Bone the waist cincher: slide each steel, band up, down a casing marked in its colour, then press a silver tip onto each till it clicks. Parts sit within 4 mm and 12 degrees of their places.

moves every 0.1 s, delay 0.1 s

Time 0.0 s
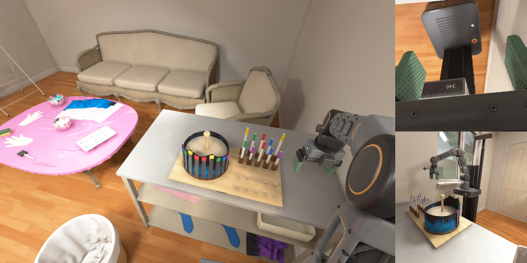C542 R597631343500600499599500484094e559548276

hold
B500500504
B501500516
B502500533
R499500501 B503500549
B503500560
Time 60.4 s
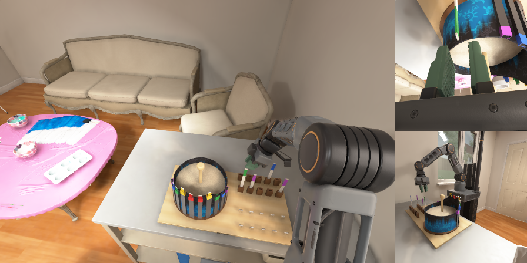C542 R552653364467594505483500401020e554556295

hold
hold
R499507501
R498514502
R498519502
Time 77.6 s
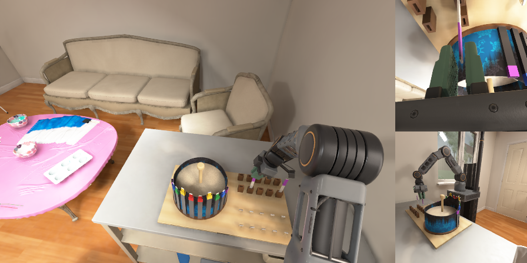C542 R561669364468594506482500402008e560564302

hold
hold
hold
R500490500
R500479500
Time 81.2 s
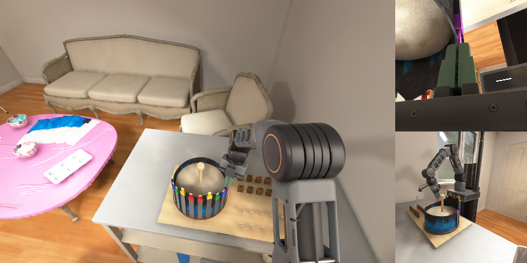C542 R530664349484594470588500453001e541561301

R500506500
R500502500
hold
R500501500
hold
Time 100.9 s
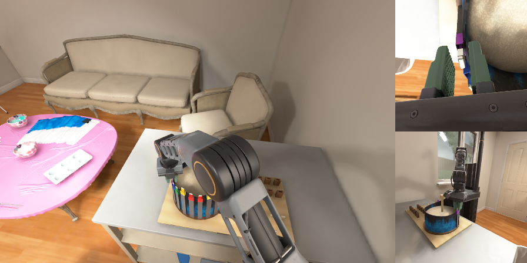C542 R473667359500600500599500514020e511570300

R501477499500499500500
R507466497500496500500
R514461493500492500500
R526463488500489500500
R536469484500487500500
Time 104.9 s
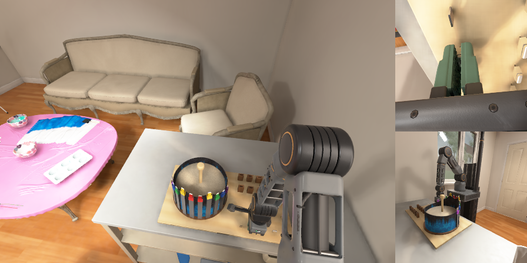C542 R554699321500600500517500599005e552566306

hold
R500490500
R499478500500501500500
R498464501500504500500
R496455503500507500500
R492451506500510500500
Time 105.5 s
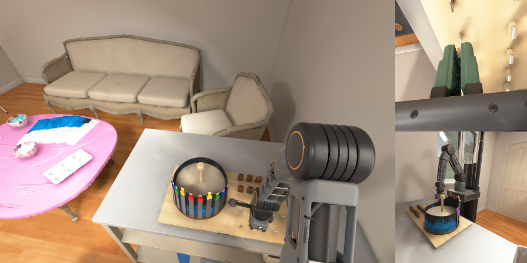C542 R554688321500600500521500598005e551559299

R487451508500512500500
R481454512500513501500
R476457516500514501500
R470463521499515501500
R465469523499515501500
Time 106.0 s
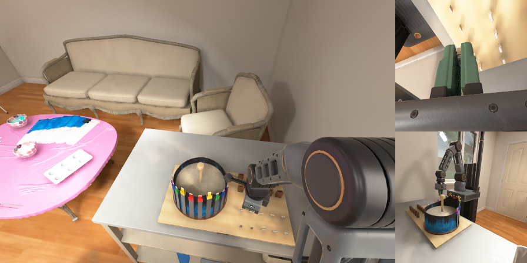C542 R545664328500600501543499590005e545547277

R460476524500515501500
R457482524500515500500
R455488523500515500500
R453493522500515501500
R451496519500515501500
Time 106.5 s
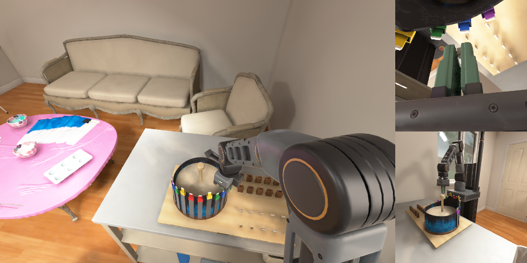C542 R523653340501600500566499575005e538547278

R450498517500515501500
R449499514500514501500
R449499511500514501500
R449499508500513501500
R449499507500512501500
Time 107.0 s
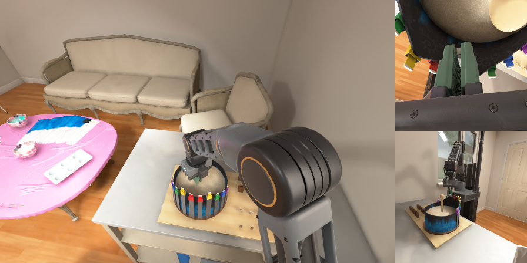C542 R496652348500600500584500554005e527552286

R453499505500511501500
R460500504500509500500
R473505502500505500500
R486508501
R495506501500501501500
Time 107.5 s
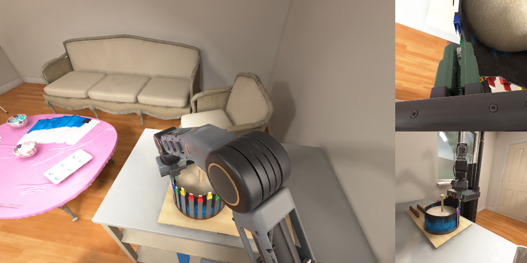C542 R476653351501600500591499541005e517559290

hold
hold
hold
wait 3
R501507500
R501513500
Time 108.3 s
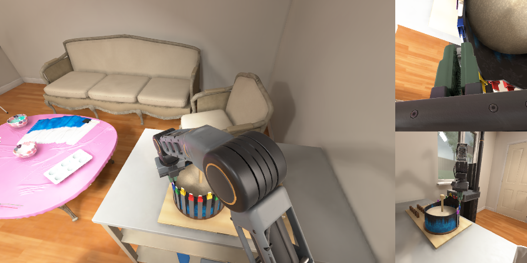C542 R475654351500600500591500540005e516560291

R501516500
R500514500
R500512500
R500509500
R500505500
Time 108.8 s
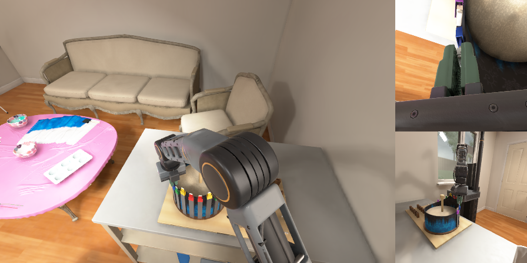C542 R475661351500600500591500540005e514562294

hold
hold
R500506500
R500511500
R501510500
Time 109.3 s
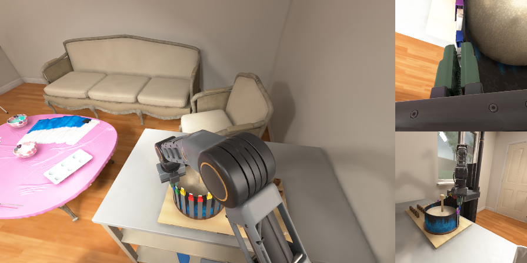C542 R475663351500600500591500540005e514563294

hold
hold
R500502499500500499515
R500500499
hold
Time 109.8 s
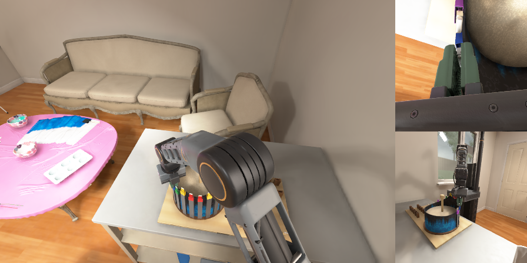C542 R475664351500600500591500540005e513563294

hold
hold
hold
hold
hold
R500489500
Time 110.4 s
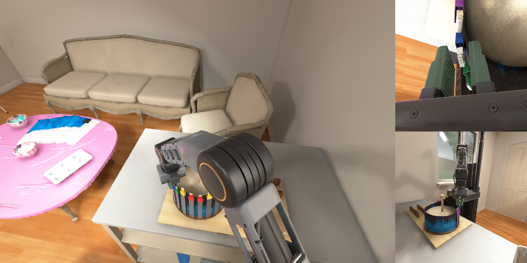C542 R475664351501600500591499540020e513563294

R502478500
R507468500500497501500
R514465499500494500500
R527469498500492500500
R539478496500490500500
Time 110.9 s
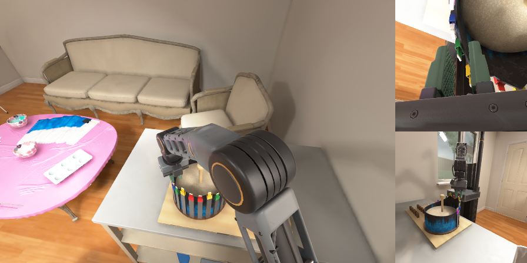C542 R480650350500600500589500546020e518558290

R547487495500489500500
R551495494500488499500
R552502492500487499500
R552507490500487499500
R551510489500487500500
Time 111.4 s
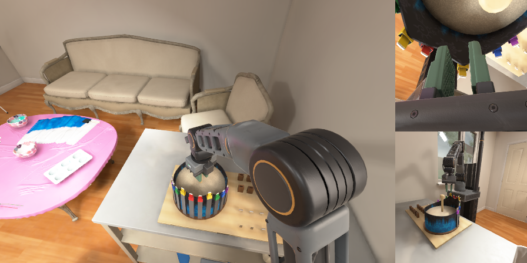C542 R505646347500600500577500564020e530550282

R551512487500486500500
R550513485500486499500
R548515482500486499500
R546517481500486499500
R545519479500486499500
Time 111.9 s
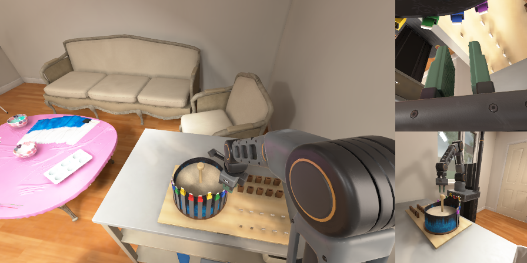C542 R531653338499600500558500581020e540546276

R544522478500486499500
R542525478500486499500
R539529478500486499500
R536533479500487499500
R531538481500488499500
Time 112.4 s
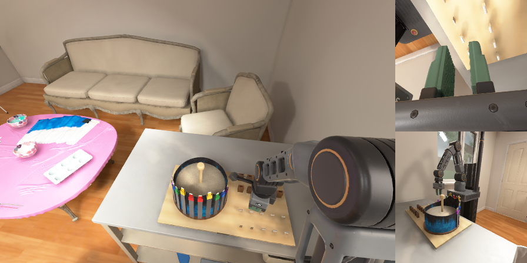C542 R553666326499600500535500594020e547547277

R526542484500489499500
R519542488500491499500
R512539492500492499500
R506530496
R502520499500498500500
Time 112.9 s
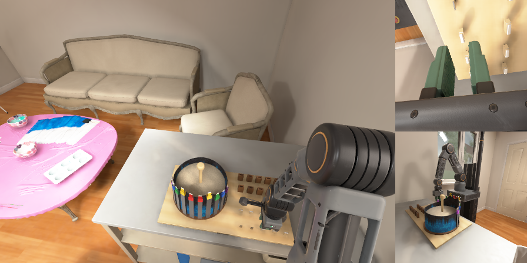C542 R563687319500600500518500598020e556555293

R501510500
hold
R500500501
hold
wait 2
R499507500
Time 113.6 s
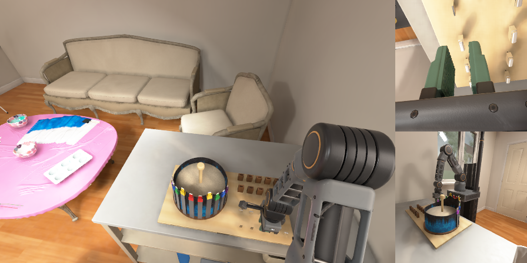C542 R564691319500600500517500598020e558559298

R499515500
R499519500
R500517500500500500480
R500512500
R500506500
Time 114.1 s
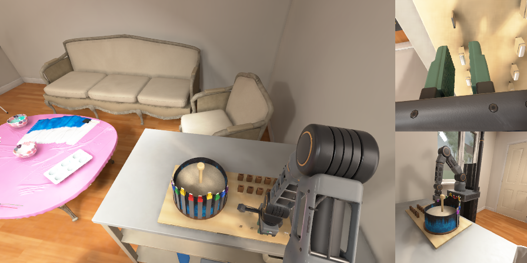C542 R563698319500600500517500598020e559565303

hold
hold
hold
hold
hold
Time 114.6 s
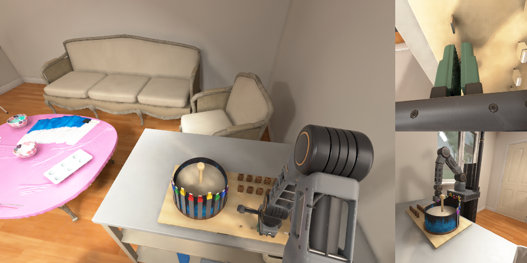C542 R563699319500600500517500598005e559566305

R500489500
R499476500
R494463503500503500500
R487455508500506500500
R479453513500508500500
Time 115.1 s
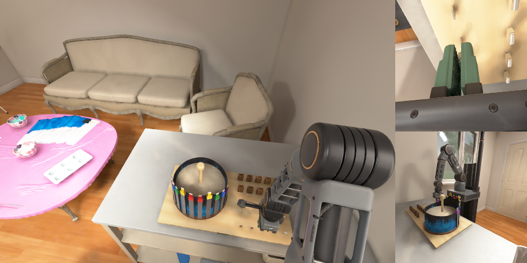C542 R562688320500600500520500598005e556559297

R472456516500509500500
R467460519500509501500
R463463520500510501500
R460467520499510501500
R458469521499511501500
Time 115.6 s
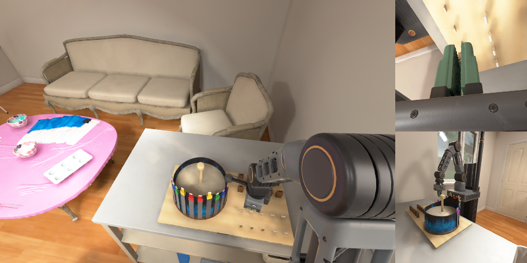C542 R546666329501600500537500593005e545548280

R456471520500511501500
R454473518500511501500
R452475516500511501500
R451476515500511501500
R450478512500511501500
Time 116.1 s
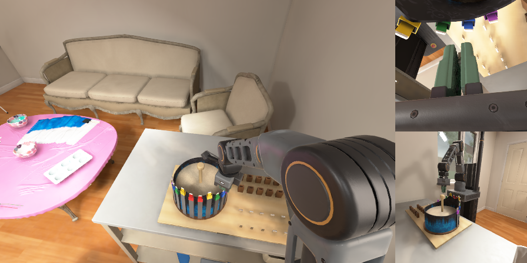C542 R522651339500600500554500584005e538546276

R449480510500511501500
R448482508500510500500
R447485506499510500500
R447492504499509501500
R450500502500508501500
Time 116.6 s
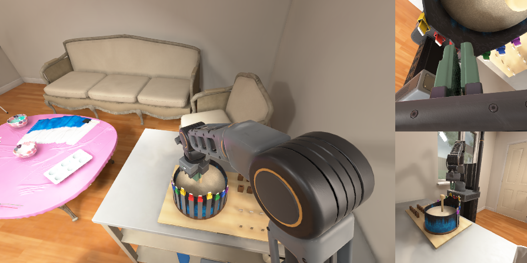C542 R495641344501600500570500572005e530549279

R460511501500507501500
R472519501500505501500
R485522501500503501500
R494518501
R499510500500501500500
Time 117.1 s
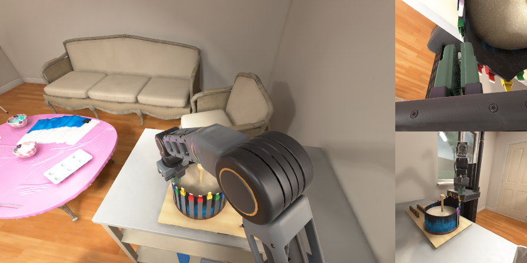C542 R479648345500600500576500565005e520554285

hold
hold
hold
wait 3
R500507500
R500513500
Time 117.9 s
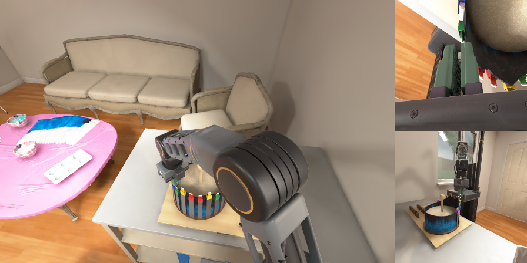C542 R479650345500600500577500564005e519555286

R500516500
R500515500
R500512500
R500509500
R500505500
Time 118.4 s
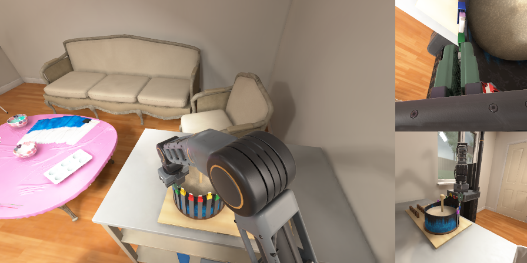C542 R478658345500600500577500564005e517557289

hold
hold
R500506500
R500511500
R500510500
hold
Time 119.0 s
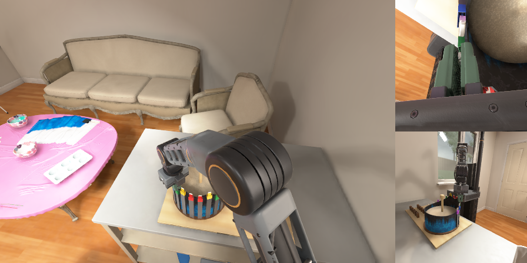C542 R478660345500600500577500564005e516558290

hold
R501503499500500500515
R501501499
R500500500
hold
hold
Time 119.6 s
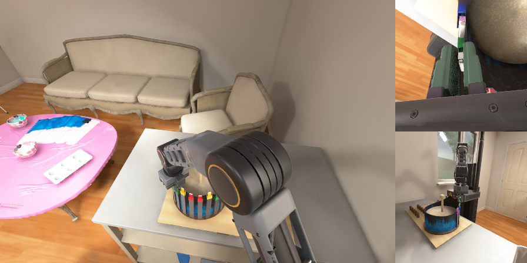C542 R479660345500600500577500564014e516558290

hold
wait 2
R500489500
R501477500
R504463500500498500500
R508455501500495500500
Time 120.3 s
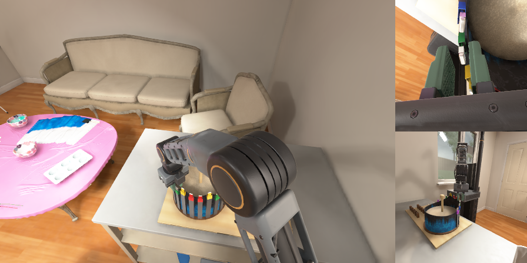C542 R479655345500600500577500564020e518557288

R517455503500494500500
R526462504500494500500
R537476506500493500500
R545489507500493500500
R550502506500493499500
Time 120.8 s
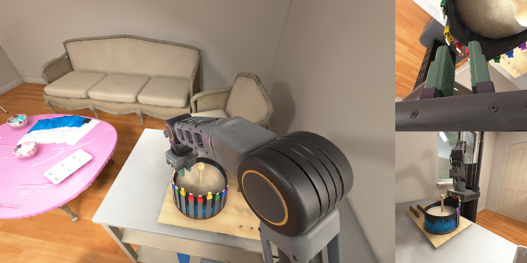C542 R490635346500600500569500572020e527549280

R552511504500492499500
R551519502500491499500
R549523500500491500500
R547527497501491500500
R546529494501491499500
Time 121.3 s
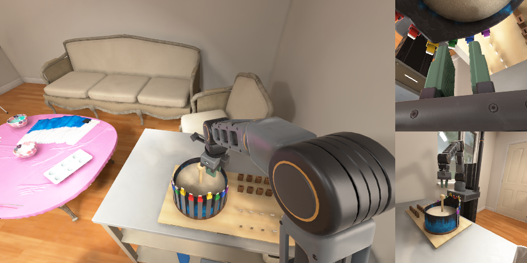C542 R516641348500600499558501582020e536547278

R545530491500491499500
R543531489500491499500
R542532486500491499500
R541532483500491499500
R540532480500491500500
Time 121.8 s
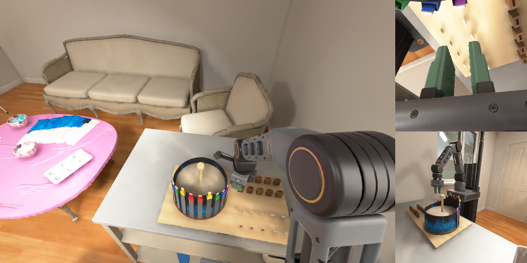C542 R540658342500600500543500590020e542548282

R539531478500491500500
R538531476500492499500
R537530475501492499500
R537530473500492499500
R536530472500493499500
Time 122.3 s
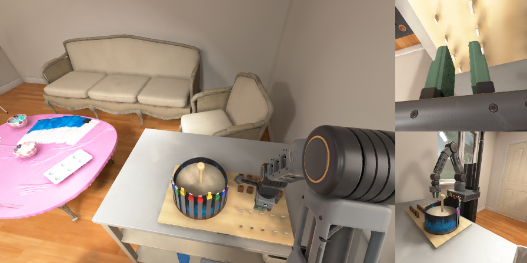C542 R560674330499600500528500596020e552552288

R532528474500494499500
R527526478500495499500
R518521486
R509516493
R503509497500499500500
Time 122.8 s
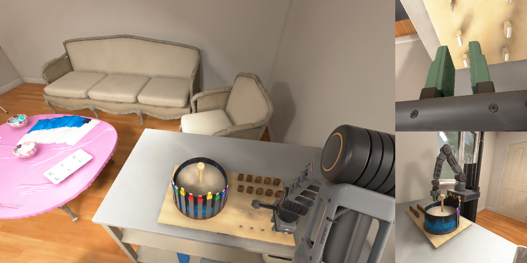C542 R575689318500600500518500598020e564558294

hold
hold
hold
R500507500
R500514500
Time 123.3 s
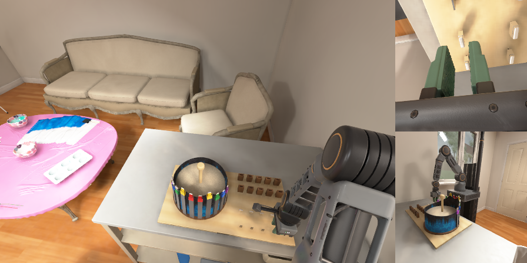C542 R576691317500600500517500599020e566560295

R500518500
R500518500500500500480
R500512500
R500506500
hold
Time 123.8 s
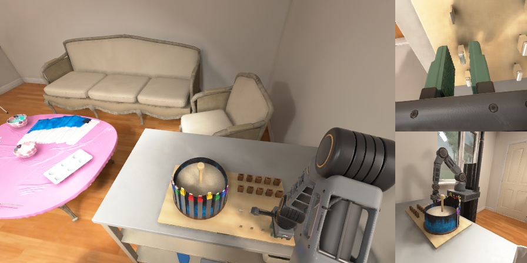C542 R576699317500600500517500599020e568566301

hold
R500500500
hold
hold
hold
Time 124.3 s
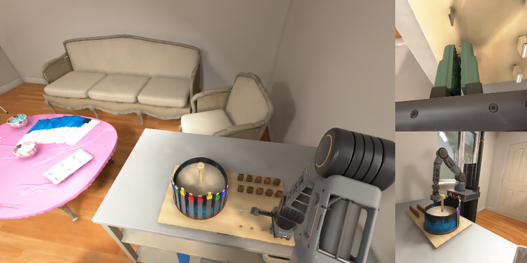C542 R576699317500600500517500599005e568566302

R499491499
R497481499
R488474497500502500500
R477474494500503500500
R465474492500504500500
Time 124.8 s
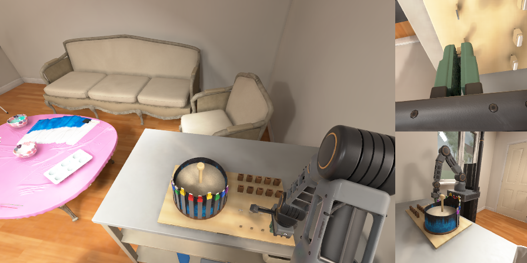C542 R572691316500600500519500598005e565561297

R457475491500504500500
R453475492500505500500
R463481495499505501500
R482491498
R496499500
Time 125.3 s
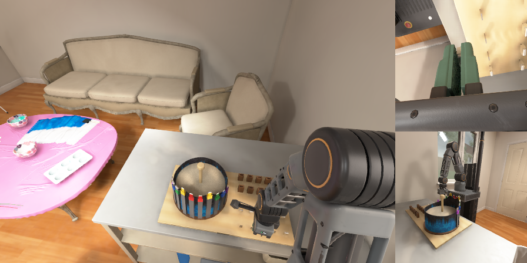C542 R553679313501600500527500596005e549550285

hold
hold
R498490502
R495479504500501500500
R486470510500502500500
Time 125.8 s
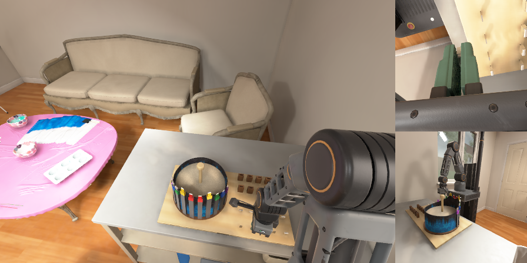C542 R552677313500600499527501596005e548549283

R478466516500504500500
R472465521500505500500
R468467523500505501500
R464470524500505501500
R462472523500506501500
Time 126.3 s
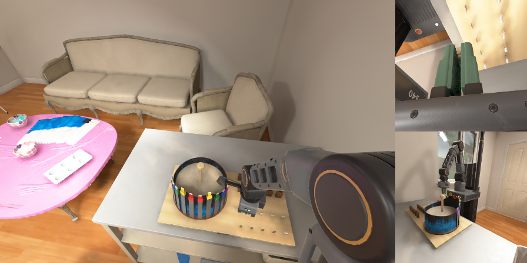C542 R539659323500600500535500594005e543544270

R460473521500506501500
R459475519500506501500
R457476517500506501500
R455477514500506500500
R454479511500506500500
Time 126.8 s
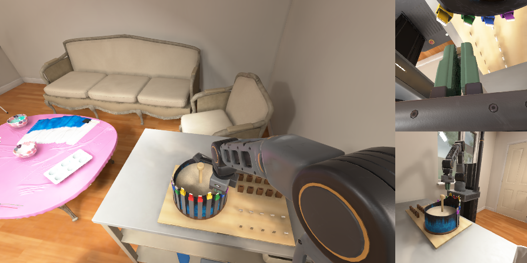C542 R517645333500600500545500589005e538544269

R453481508500506501500
R453485505500506501500
R454490504500505501500
R461500503500504501500
R471508502
